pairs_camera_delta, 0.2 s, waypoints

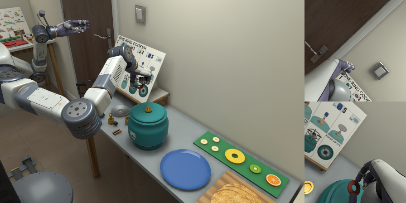R -57 -64 1070, -2 83 56, 75 -36 56, 17, tips 17 24 107, 17 68 108, 6 44 65, -10 42 58, -22 41 53. L -374 -407 1250, 99 9 -5, -9 62 -78, 96, tips 15 12 123, 21 -106 124, 4 -106 125, -13 -107 122, -28 -104 102. Base. Camera 820, 2 -83 -56

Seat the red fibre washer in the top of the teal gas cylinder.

R: position x=+36 y=+42 z=-31 rotation rx=-0.6 ry=+7.0 rz=+4.4 grip=-15 thumb thumb_x=+0 thumb_y=+3 thumb_z=-2 index index_x=+1 index_y=-5 index_z=-2 middle middle_x=+0 middle_y=+0 middle_z=+0 ring ring_x=+0 ring_y=+0 ring_z=+0 little little_x=+1 little_y=-1 little_z=+1 | L: position x=+0 y=+0 z=+0
